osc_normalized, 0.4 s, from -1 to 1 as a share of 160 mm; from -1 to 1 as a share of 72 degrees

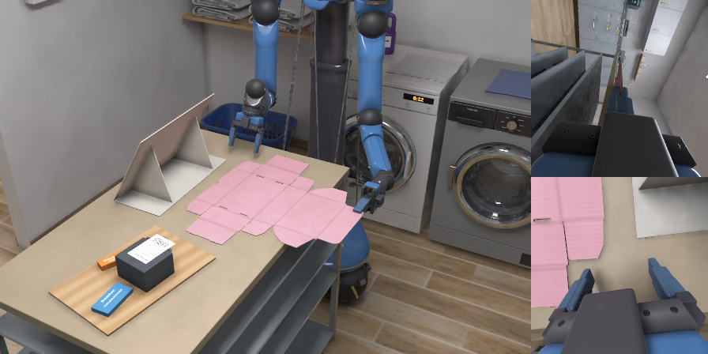R 461 -144 41, 38 -7 -92, -3 -100 7, 94. L 659 363 5, 99 -14 0, 0 0 100, 2. Base. Camera 2319 763 1169, -78 -34 -52, -40 92 -1

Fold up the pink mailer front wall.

[0.000, 0.000, 0.000, 0.000, 0.000, 0.000, -1.00, -0.128, 0.196, -0.005, -0.003, -0.004, -0.088, 1.00, 0.000, 0.000, 0.000]
